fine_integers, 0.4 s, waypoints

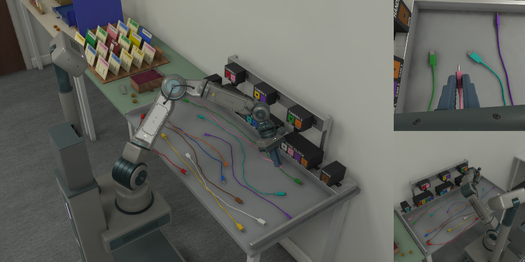R 580 -289 106, 6 -50 -86, -99 -15 1, 9. Base. Camera -366 -1210 1279, 41 67 -62, 84 -54 -2
58011,-28923,10556,20764,-17756,5507,920,0,0,0

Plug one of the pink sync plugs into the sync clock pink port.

59346,-26636,13601,25216,-12443,6804,0,0,0,0
